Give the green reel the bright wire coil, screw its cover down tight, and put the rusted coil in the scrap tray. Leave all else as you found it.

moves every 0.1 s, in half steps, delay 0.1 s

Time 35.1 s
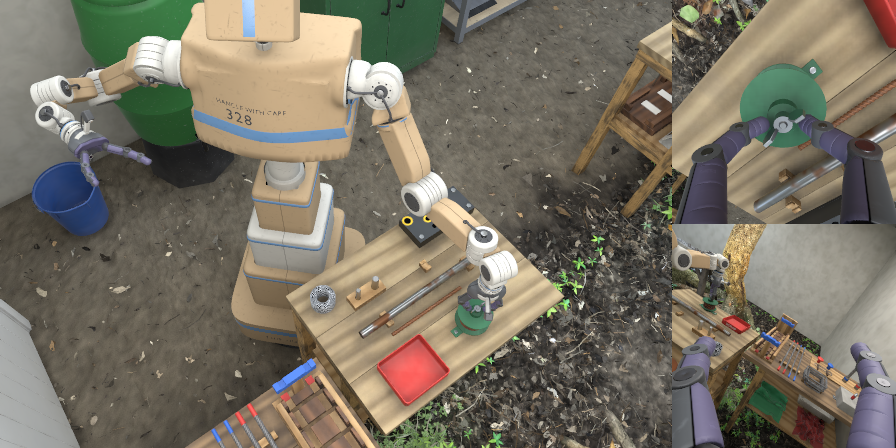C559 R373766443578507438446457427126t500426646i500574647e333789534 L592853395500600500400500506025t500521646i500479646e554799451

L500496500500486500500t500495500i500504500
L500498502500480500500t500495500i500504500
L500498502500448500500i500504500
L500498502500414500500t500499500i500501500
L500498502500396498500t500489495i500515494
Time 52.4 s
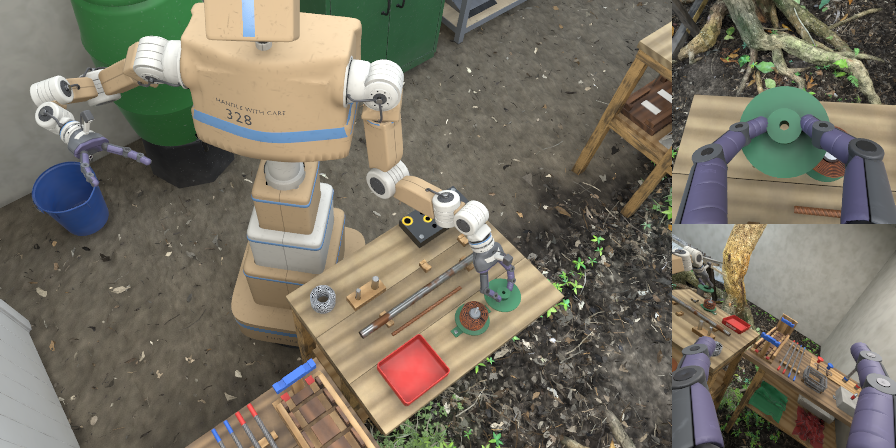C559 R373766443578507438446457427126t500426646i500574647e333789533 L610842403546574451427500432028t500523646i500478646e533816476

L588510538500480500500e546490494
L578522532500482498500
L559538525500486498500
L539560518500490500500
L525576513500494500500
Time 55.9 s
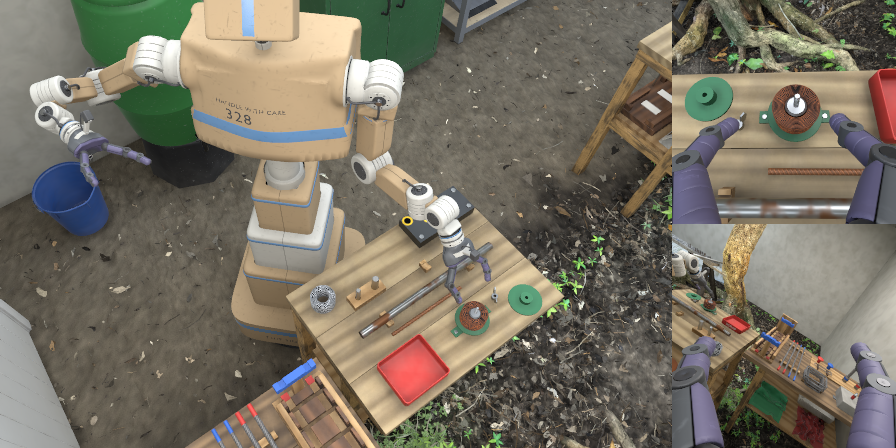C559 R373766444578507438446457427126t500426646i500574647e333788533 L587846406540574446420500440087t500552646i500448647e523818489

L503532476500506500500
L517546473
L523552473
L523554475500502500500
L519550477
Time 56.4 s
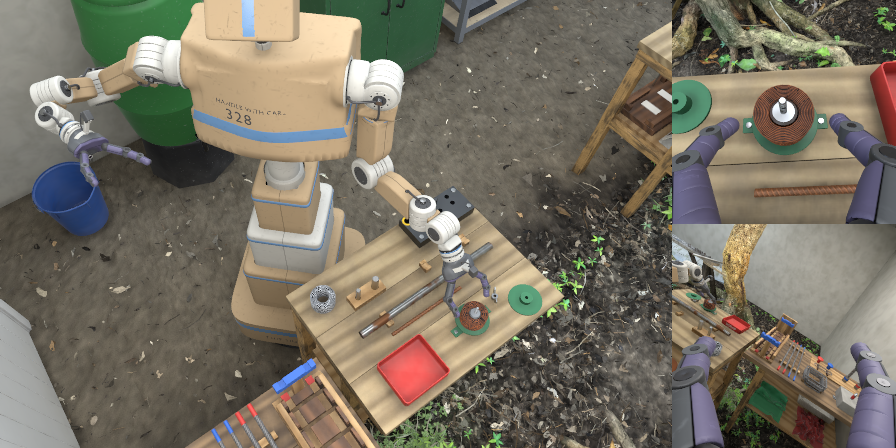C559 R373766443578507438446457427126t500426646i500574647e332789533 L589857399538574445418500443087t500552646i500448647e523818484

L513540481
L510522492
hold
L502498502
hold
hold
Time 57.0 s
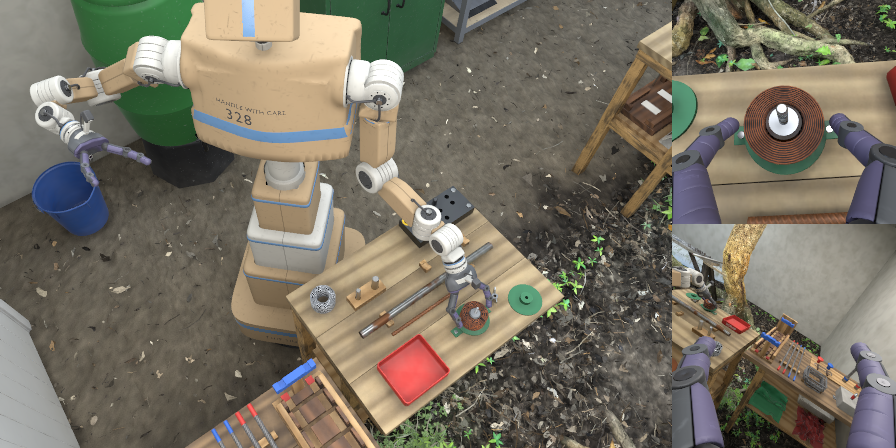C559 R373766444578507438446457427126t500426646i500574647e333789534 L591864396538574444417500444087t500552646i500448647e526818481

hold
L502500500
hold
hold
L502498502
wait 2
Lt500492500i500505500
hold
Lt500494500
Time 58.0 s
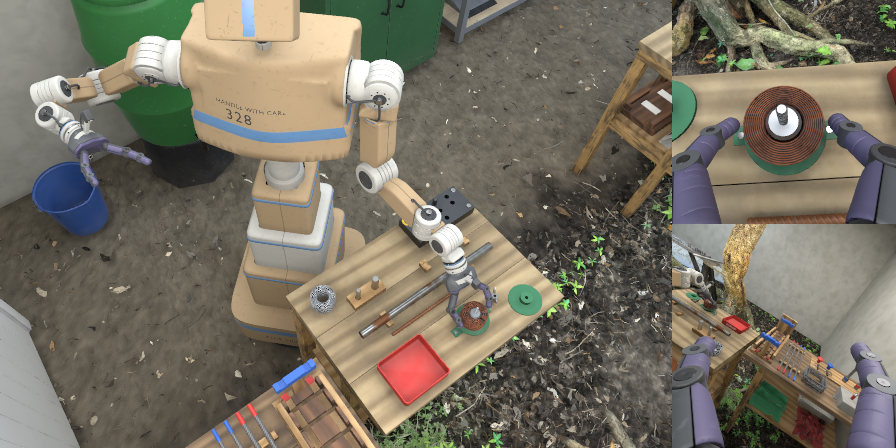C559 R373766444578507438446457427126t500426646i500574647e333789533 L592864396538574444417500444082t500549646i500450647e526818481

Lt500499500i500505500
Li500505500
Lt500505500i500505500
Li500505500
Li500505500
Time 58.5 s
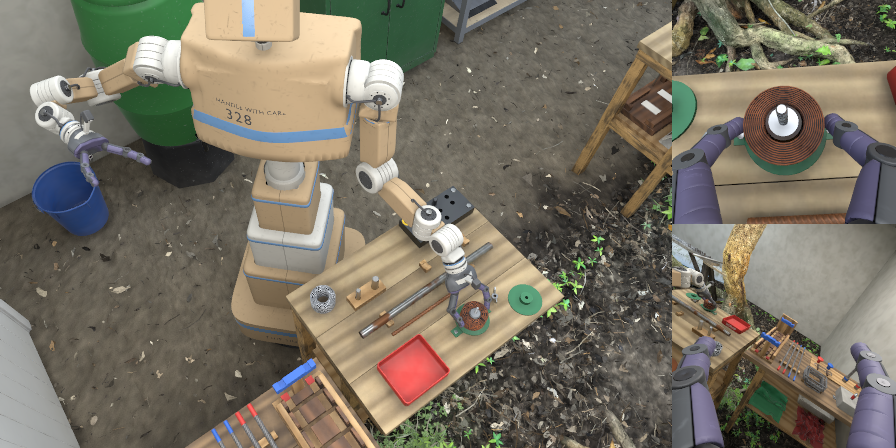C559 R373766444578507438446457427126t500426646i500574647e333789533 L592864396538574444417500444074t500548646i500457647e526818481

Lt500499500i500501500
Lt500493500i500507500
Lt500487499i500516498
Lt500482498i500525495
Lt500485498i500525495
Lt500481497i500527494
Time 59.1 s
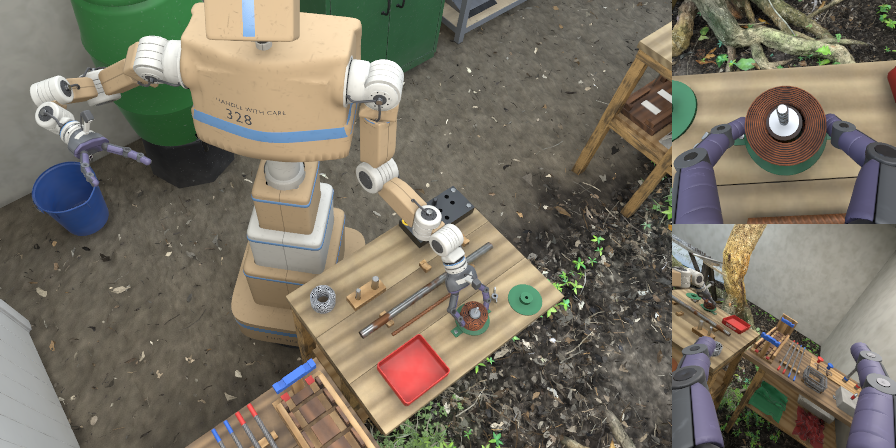C559 R373766443578507438446457427126t500426646i500574647e333789533 L592864396538574444417500444066t500543646i500461646e526818481

L502484502i500527494
L502458502
L502426500
L500406500
L490406496498502500500
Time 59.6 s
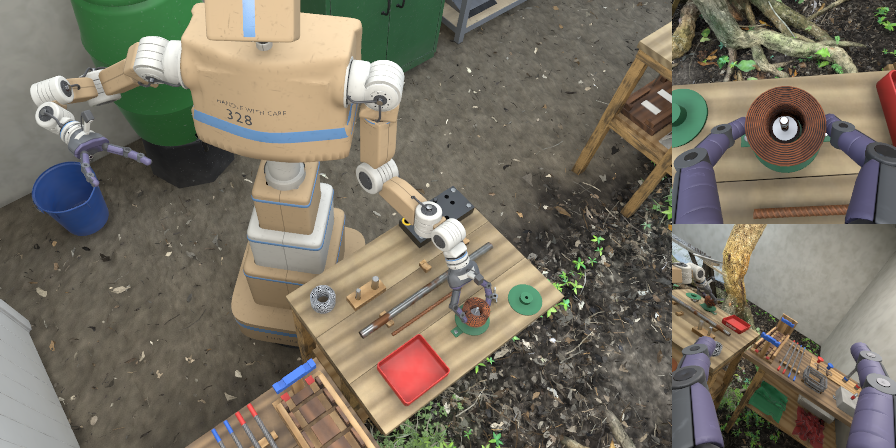C559 R373766443578507438446457427126t500426646i500574647e333789534 L592855396538574445417500444066t500543646i500461646e526818480

L479418487498504500500
L463440470500508500500e528498497
L442460453500514500500e532498497
L425478439500518500500
L415488434500520500500
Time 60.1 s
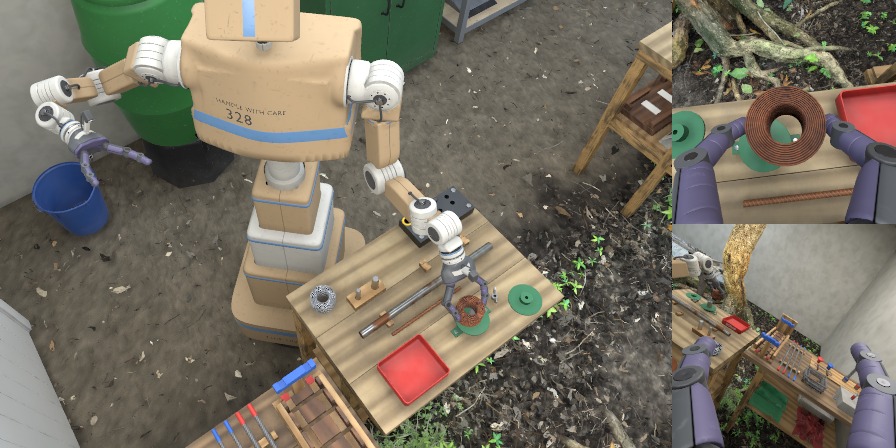C559 R373766443578507438446457427126t500426646i500574647e333789534 L582840388534574442413500450066t500543646i500461646e531817479

L411494430500520500500
L411494430498520500500
L413498430498520502500
L417504436498520502500
L427516445498518502500
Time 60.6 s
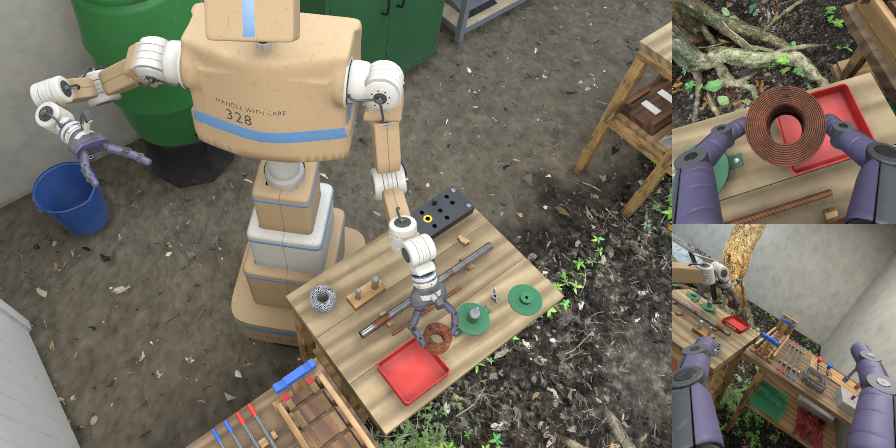C559 R373766443578507438446457427126t500426646i500574647e333789534 L559841369523574437406500466066t500543646i500461646e533815471

L444534459500514500500
L463544474500508500500
L483546489
L492536498498502502500
hold
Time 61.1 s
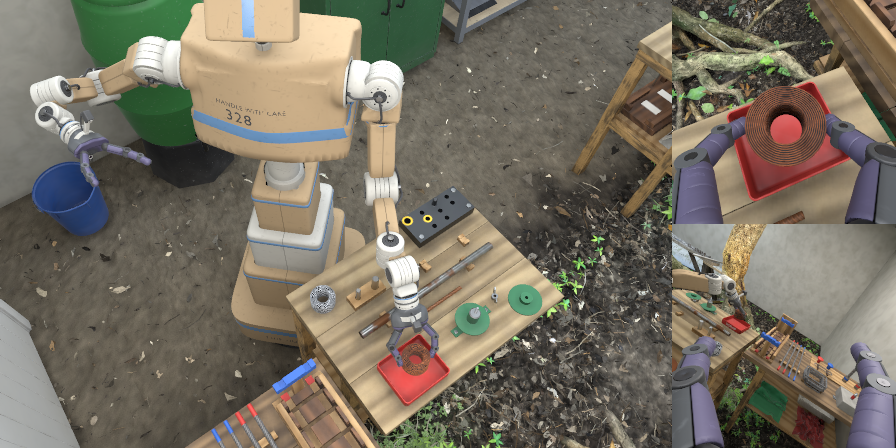C559 R373766443578507438446457427126t500426646i500574647e333789534 L548851361518574436404501473066t500543646i500461646e528814465

hold
L502494502
hold
hold
L504514502
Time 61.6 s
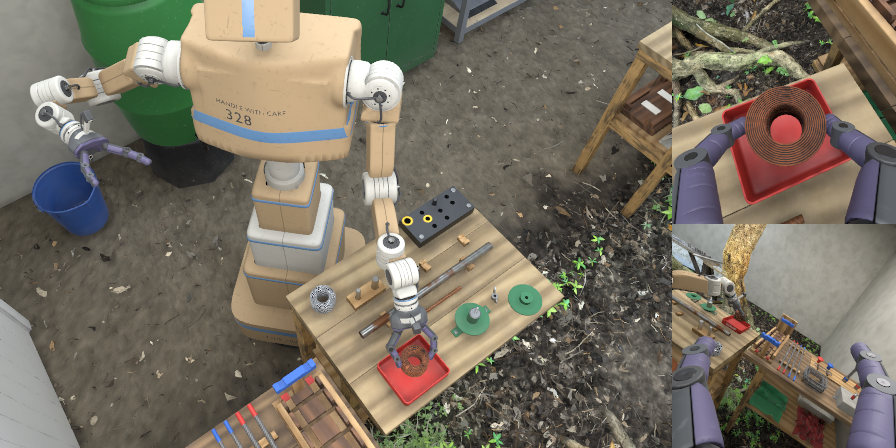C559 R373766443578507438446457427126t500426646i500574647e333789534 L548853360517574435403500474066t500543646i500461646e527814465

L506536500
L506554500e506498496
L502556500
L502548504
L500532504
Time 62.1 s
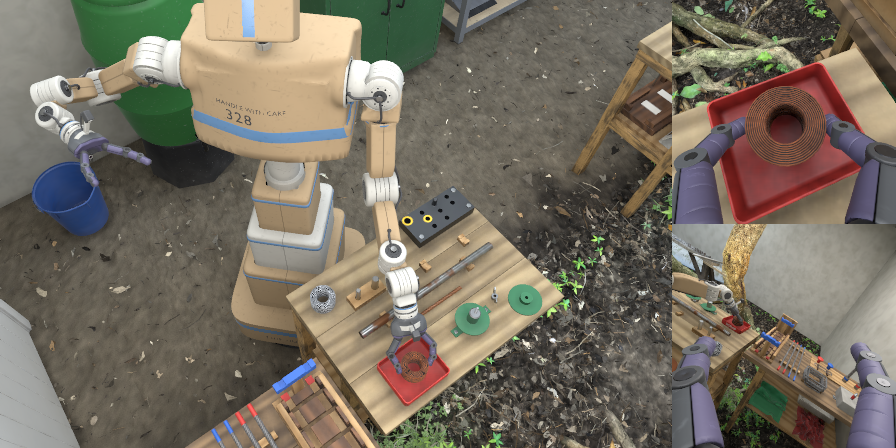C559 R373766443578507438446457427126t500426646i500574647e333789534 L549865360517574435403500474066t500543646i500461646e528813465

L502514504
L500500502
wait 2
L502500502t500491499i500514498
Lt500499500i500500501
Lt500502500i500498500
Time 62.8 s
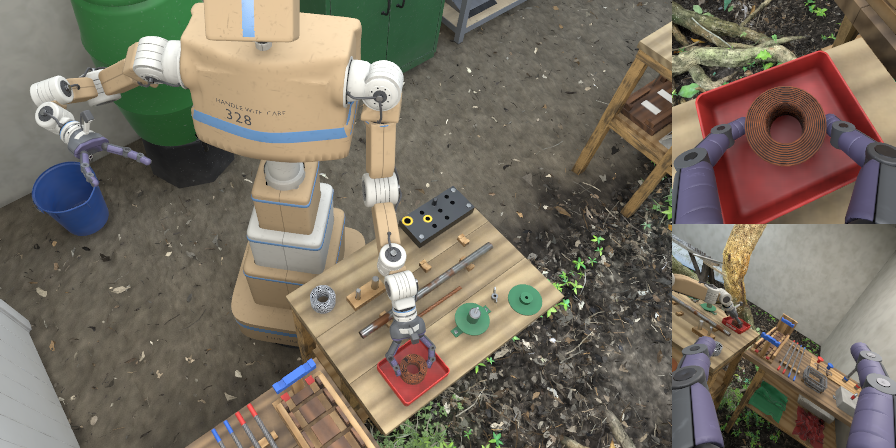C559 R373766444578507438446457427126t500426646i500574647e333789534 L549869360518574435403500474066t500544646i500461646e527813464

L502498504t500504500i500496500
L502494502t500510500i500489499
L502486502t500510500i500488500
L500462502t500505500i500492500
L500438504t500499500
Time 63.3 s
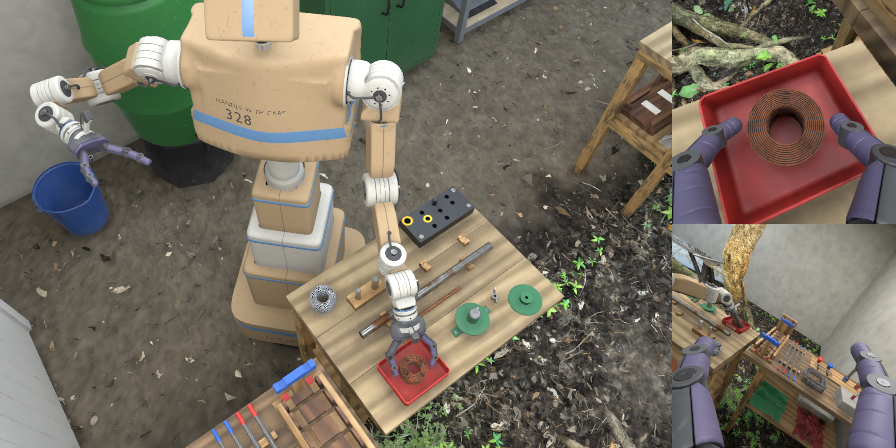C559 R373766443578507438446457427126t500426646i500574647e333789534 L549867360518574435403500474088t500554646i500449647e527813464

L496418508500502500500t500498500
L489418515502504500500
L477430523504508500500
L466444534506514500500
L450464548506518500500
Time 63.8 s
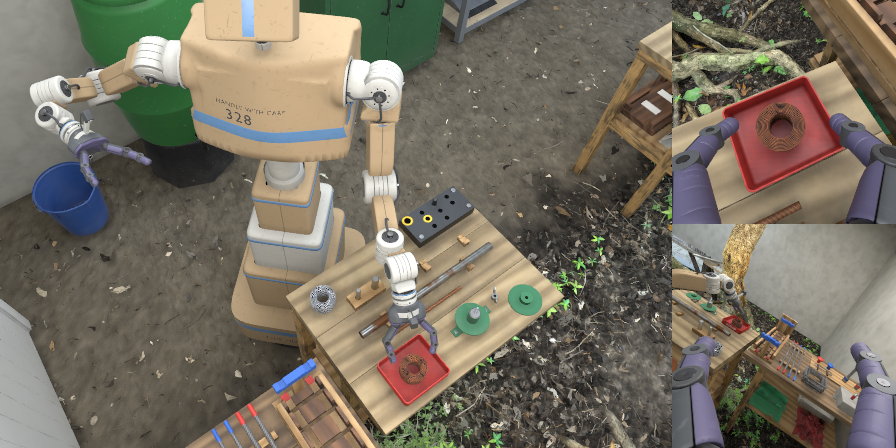C559 R373766444578507438446457427126t500426646i500574647e333789534 L545848363515575436402501478087t500552646i500448647e527814467

L439480563508522500500
L429492571510526500500
L425498574510528498500
L425500574510528498500
L423500576510528500500
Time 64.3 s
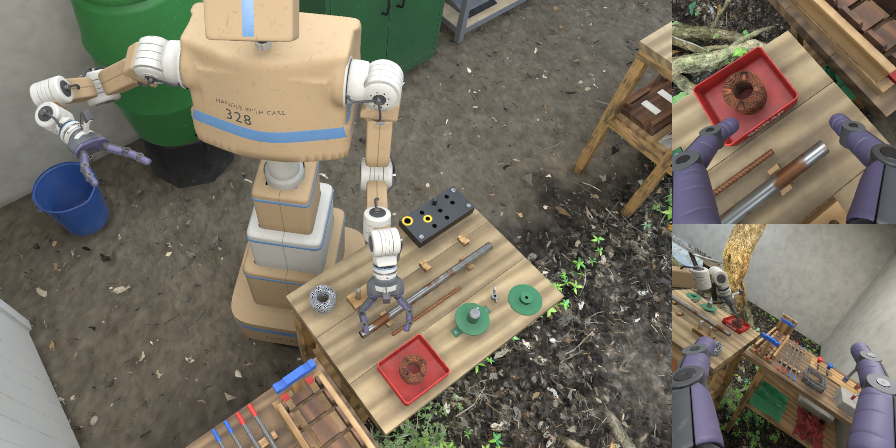C559 R373766444578507438446457427126t500426646i500574647e333789534 L528845380503579439400503499087t500552646i500448647e526817479

L423500574510528500500
L423500574512528499500
L423500574512530499500
L423500574510530500500e500500536
L425504572510530500500e497500532
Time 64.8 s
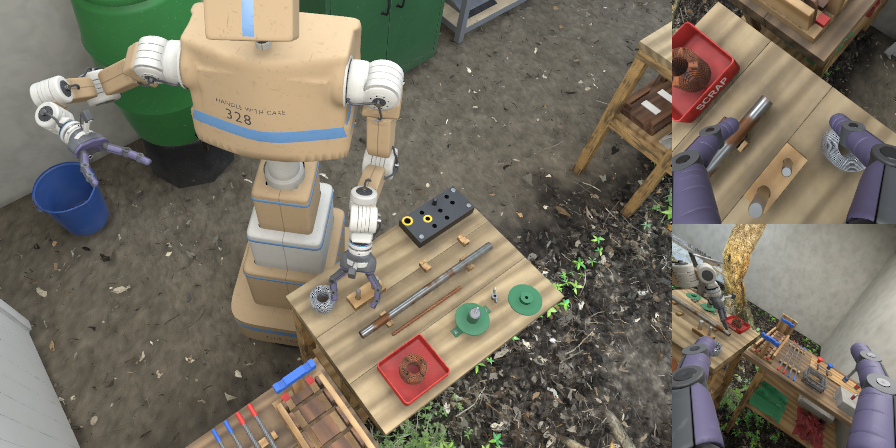C559 R373766444578507438446457427126t500426646i500574647e333789533 L508845399490584447403503524087t500552646i500448647e529818490

L427510569512528499500e491498528
L438522553510526502500e473498525
L452534538510524502500e459498526
L469540519508520500500e449498522
L484538509506514500500e451496516
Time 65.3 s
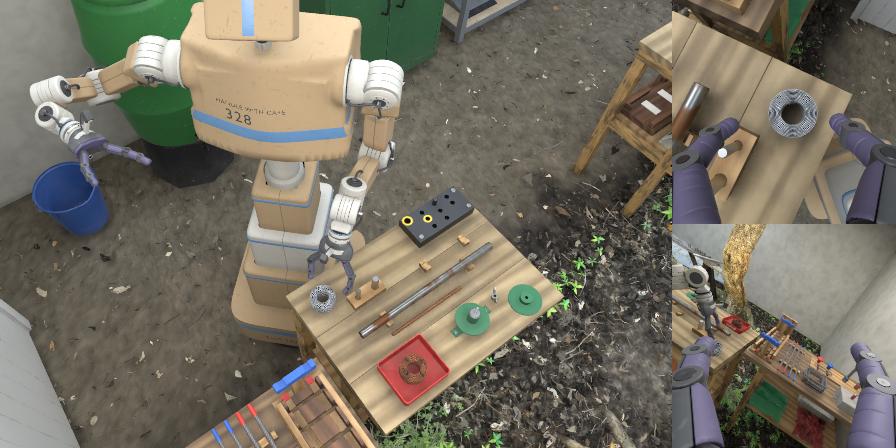C559 R373766444578507438446457427126t500426646i500574647e332788533 L492850412480589458411501545087t500552646i500448647e526818498

L496524504502508500500e468498509
Le488500505
hold
hold
L500516496
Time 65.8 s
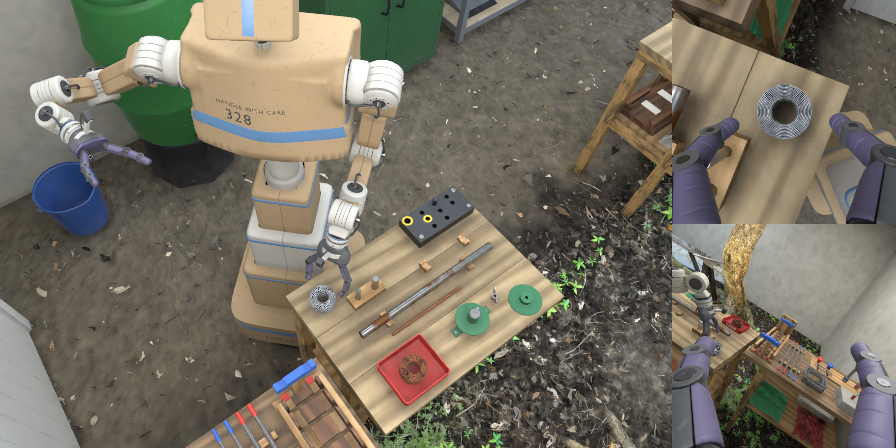C559 R373766444578507438446457427126t500426646i500574647e332789533 L490855413478589461413501550087t500552646i500448647e520818500

L496536492
L496548490
L498548492
L498546492
L498536494
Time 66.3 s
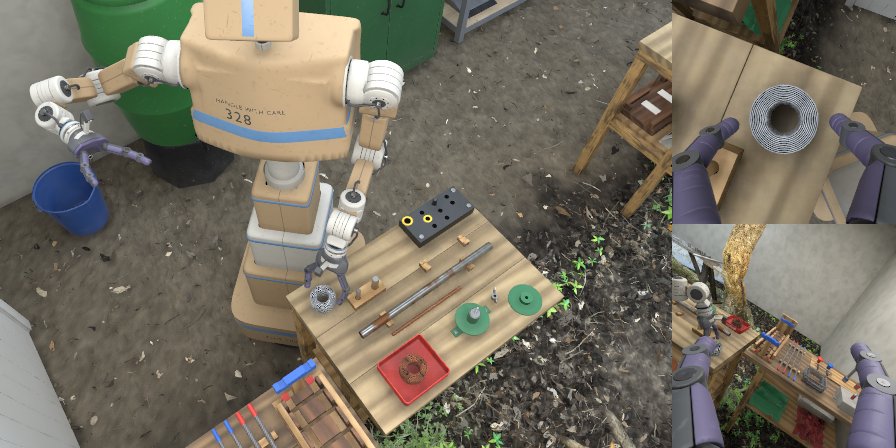C559 R373766443578507438446457427126t500426646i500574647e332789533 L489865411478589461413501550087t500552646i500448647e522818499

L498520496
L500506500
hold
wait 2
Lt500496500i500505500
hold
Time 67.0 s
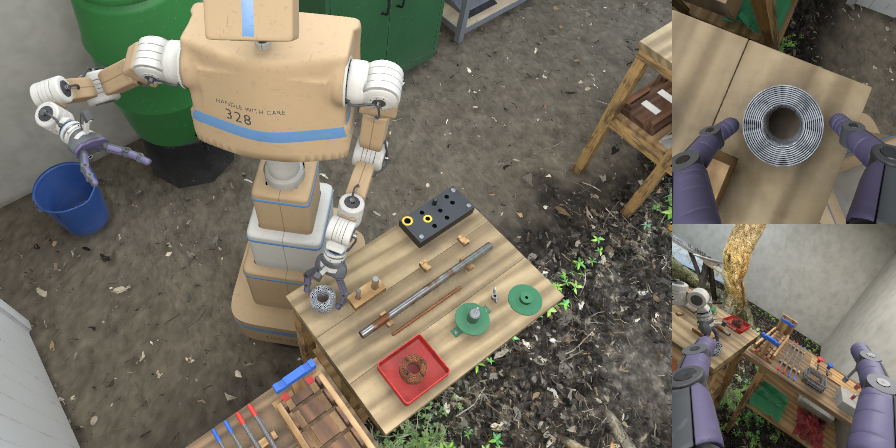C559 R373766444578507438446457427126t500426646i500574647e332789533 L488869410478589461413501550087t500552646i500448647e522818498

Lt500496500
Lt500498500i500505500
Lt500498500i500505500
Lt500498500i500505500
Lt500497500i500505500
Lt500497500i500505500
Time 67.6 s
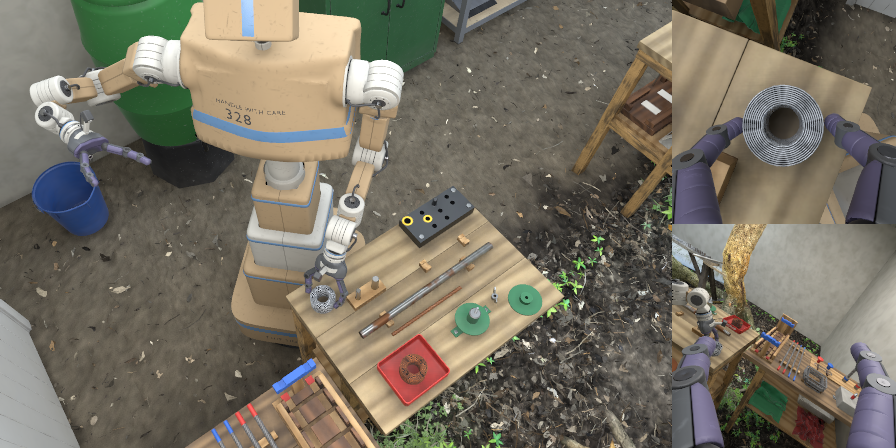C559 R373766444578507438446457427126t500426646i500574647e332789533 L488869410478589461413501550074t500547646i500456647e522818498

Lt500497500i500500499
Lt500495500i500499500
L502498502t500495500i500499500
Lt500495500
Lt500497500i500506500
Lt500491499i500516498
Lt500484498i500525496
Lt500482497i500526495
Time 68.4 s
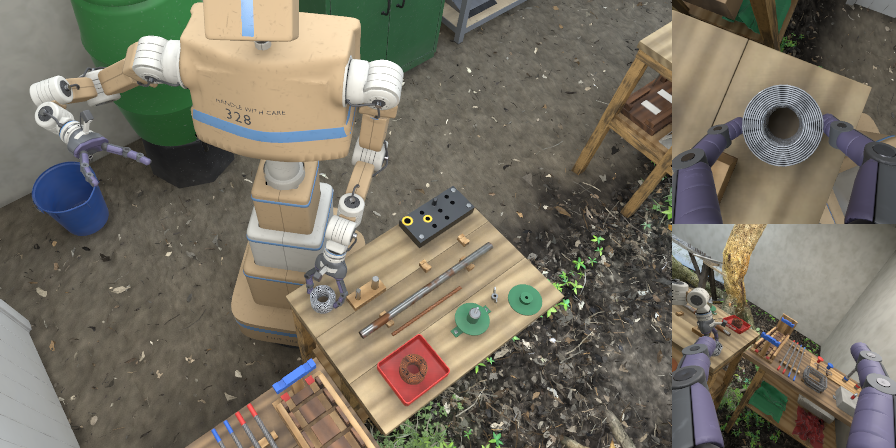C559 R373766444578507438446457427126t500426646i500574647e332789533 L488869410478589461413501550066t500541646i500458646e522818498

Lt500480496i500526495
Li500526495
hold
Lt500482497
hold
L502494502
L502472502
L502444500
L504412500
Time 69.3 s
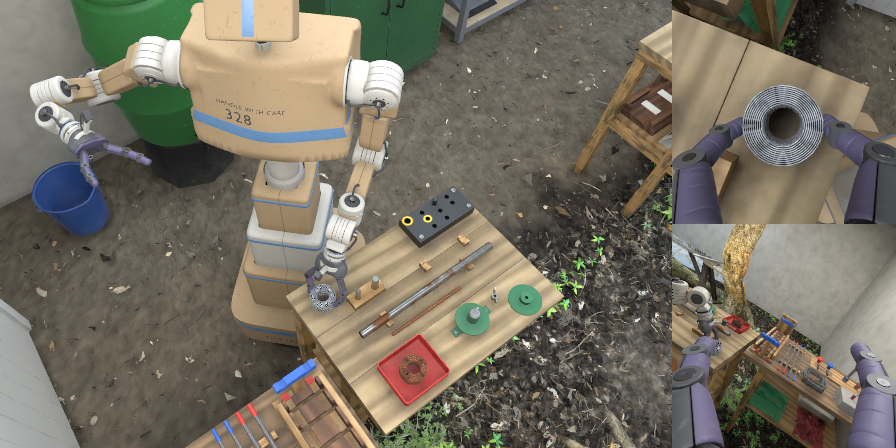C559 R373766443578507438446457427126t500426646i500574647e333789533 L489866410478589461413501550065t500540646i500459646e522818498

L508392502500498502500
L520394499500494500500
L534408496500490500500
L554430494500484500500
L568450491500480500500e491500486
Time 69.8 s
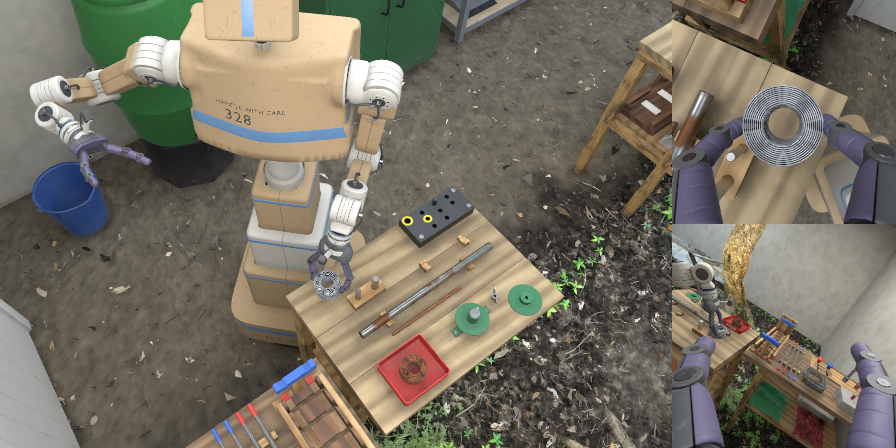C559 R373766444578507438446457427126t500426646i500574647e333789533 L493843410480589460411500545065t500540646i500459646e518818495

L590472488500474500500
L602488487500468500500
L609494485500466500500
L613496485498464498500
L613496485500464498500
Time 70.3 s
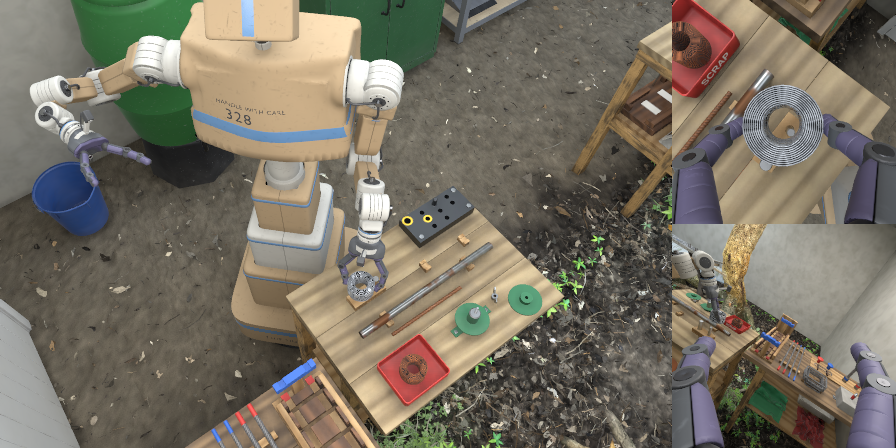C559 R373766444578507438446457427126t500426646i500574647e333789534 L517839406490589457402499521065t500540646i500459646e517818492

L614496487500464498500
L615494485500464498500
L614496487500464498500
L614496487500464498500
L614496487498464498500
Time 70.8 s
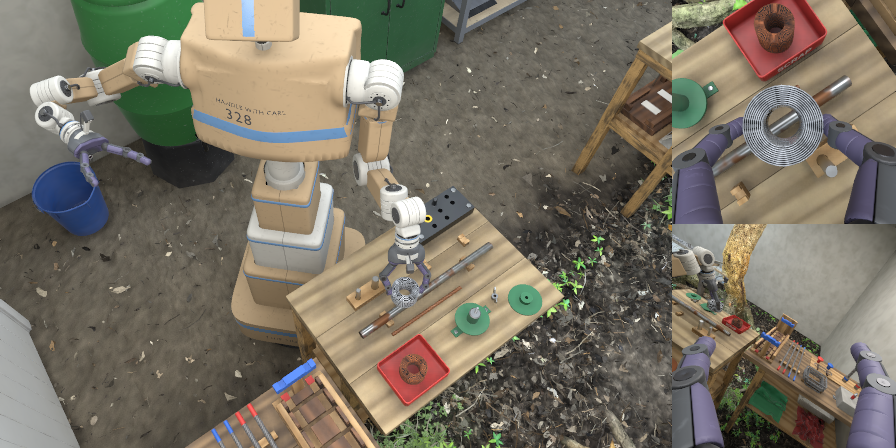C559 R373766443578507438446457427126t500426646i500574647e333788534 L546840402504590456400499490065t500540646i500459646e522818485

L615494485498464498500
L611494485500466498500
L611494485500466498500
L610496487500466500500
L602498487500468500500
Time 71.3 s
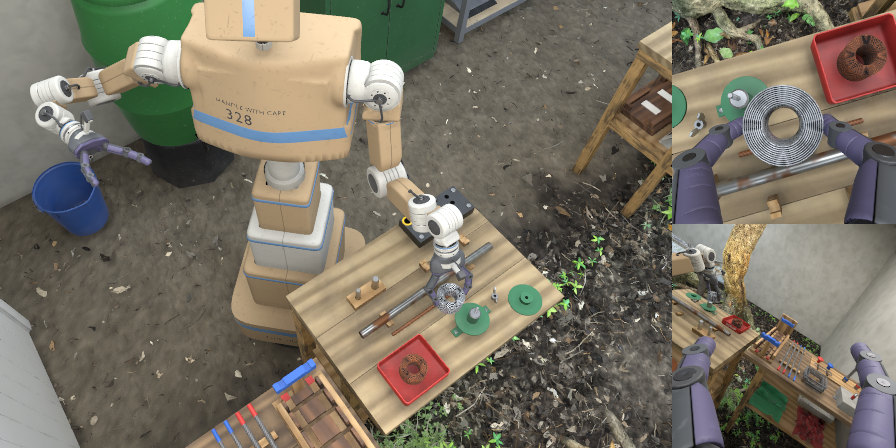C559 R373766443578507438446457427126t500426646i500574647e333788534 L575840397517590459408499460065t500540646i500459646e533816475

L588500490500470498500
L562508495500480498500
L536512498500488498500
L514510499
hold
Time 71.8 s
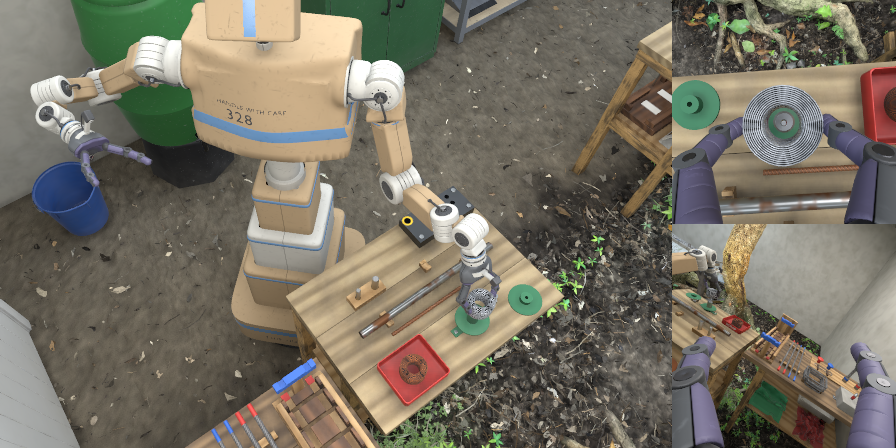C559 R373766443578507438446457427126t500426646i500574647e333789534 L592843395524590464417500444065t500540646i500459646e541813469

hold
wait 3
L498492504
hold
L498492504
hold
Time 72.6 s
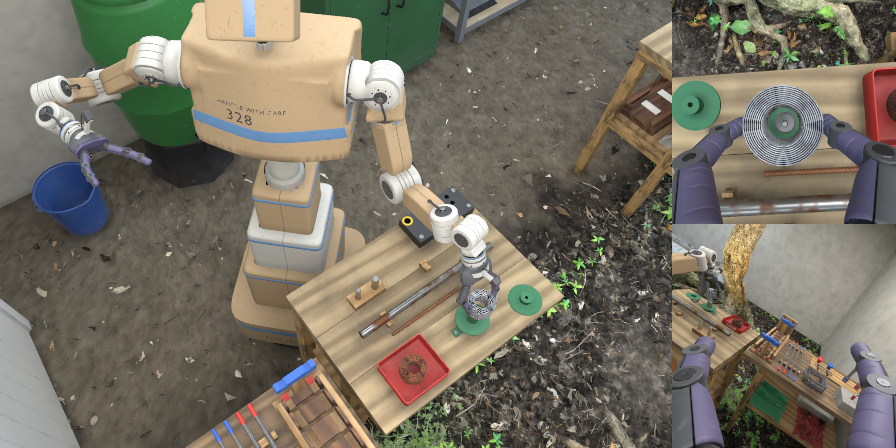C559 R373766443578507438446457427126t500426646i500574647e333789534 L592843395525590463417500444065t500540646i500459646e541813469

hold
L498514502
L498534502
L498546502
L500548502
